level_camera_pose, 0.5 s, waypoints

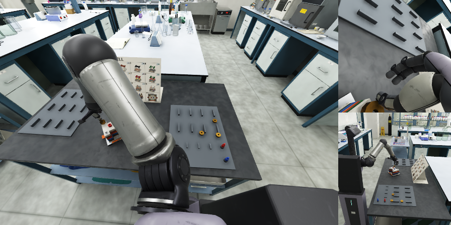R -388 505 401, 0 100 0, -78 -1 62, 24, tips 15 24 104, 20 60 105, 5 61 105, -8 34 55. Base. Head -86 49. Camera 605, 0 75 66, 100 0 0
R403626350500600500422499562024t500500500i500500500m500500500r500500500 B500500500 E500500

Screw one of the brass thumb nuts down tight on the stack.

R410627347500600500422499562029t495494500m501499500r500500499
